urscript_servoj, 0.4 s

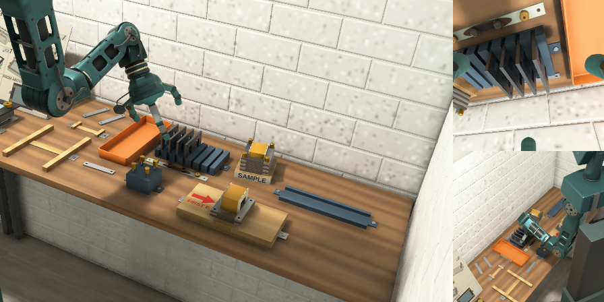R joints -26 2 108 -36 -112 -50, 434 84 139, 44 8 -89, 28 93 22, 125, tips 0 -71 153, 60 34 153, -62 36 152. Torso joints 811. Base. Camera -199 -975 794, 55 66 -52, 80 -59 9
servoj([-0.4481, 0.0265, 1.8916, -0.6337, -1.9478, -0.8733])
rq_move(40)
set_thumb([0.000, -0.071, 0.153])
set_index([0.060, 0.034, 0.153])
set_middle([-0.062, 0.036, 0.152])
set_torso([0.811])
set_base([0.000, 0.000, 0.0000])

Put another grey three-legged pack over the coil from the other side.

servoj([-0.4188, 0.3373, 1.3991, -0.8764, -1.9407, -1.2996])
set_middle([-0.063, 0.036, 0.152])
set_base([0.000, 0.000, 0.0003])
